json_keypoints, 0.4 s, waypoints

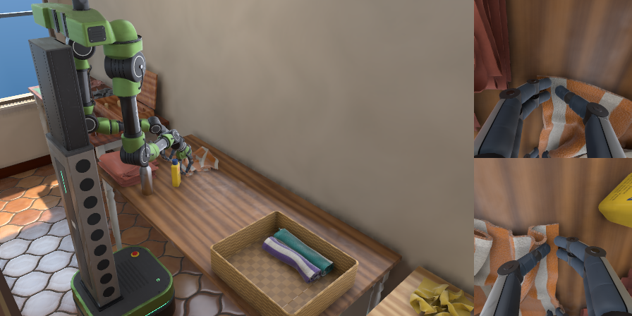R 427 -44 819, 1 0 -100, -100 0 -1, 7, tips 0 -13 146, 12 10 146, -12 12 147. L 441 144 819, 0 -1 -100, 100 0 0, 6, tips 0 12 145, 12 -11 146, -12 -11 147. Base. Camera -562 -1626 1920, 57 66 -48, 76 -65 1
{"right": {"points": [426.2, -43.9, 939.2, 440.7, -44.1, 819.3, 414.1, -44.2, 819.0], "thumb": [0.0, -12.6, 145.8], "index": [11.5, 10.2, 146.4], "middle": [-11.5, 11.9, 147.3]}, "left": {"points": [440.2, 144.7, 939.1, 453.6, 144.1, 819.2, 427.9, 144.0, 819.1], "thumb": [0.0, 12.0, 145.4], "index": [11.5, -10.8, 146.5], "middle": [-11.5, -10.6, 146.7]}, "base": [0.0, 0.0, 0.000]}

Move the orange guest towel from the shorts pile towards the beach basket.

{"right": {"points": [418.0, -44.7, 936.5, 432.1, -44.8, 816.6, 404.8, -44.9, 816.5], "thumb": [0.0, -12.0, 144.3], "index": [11.5, 12.2, 147.3], "middle": [-11.5, 10.3, 146.1]}, "left": {"points": [433.8, 151.6, 936.1, 448.3, 151.2, 816.1, 419.5, 151.2, 816.1], "thumb": [0.0, 12.5, 145.3], "index": [11.5, -13.4, 147.4], "middle": [-11.5, -13.8, 148.3]}, "base": [0.0, -0.2, 0.000]}
